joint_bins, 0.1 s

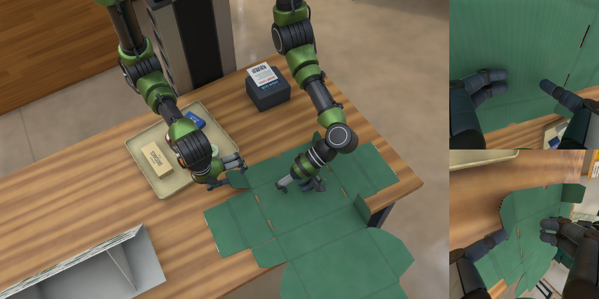R joints -2 -12 111 1 -98 -83, 392 -118 78, 7 66 -75, 6 75 66, 47, tips 0 -33 130, 12 31 131, -12 31 131. L joints -8 9 73 59 -83 84, 492 18 12, -2 -32 -95, -9 -94 32, 46, tips 0 32 130, 12 -31 131, -12 -31 131. Torso joints 690. Base. Camera 940 -318 1141, -51 17 -84, 46 88 -10

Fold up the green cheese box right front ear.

119 130 128 128 126 137 87 128 128 128 128 128 128 128 128 128 128 128 128 128 128 128 118 128 128 128 128 128 128 128 128 128 128 128 128 128
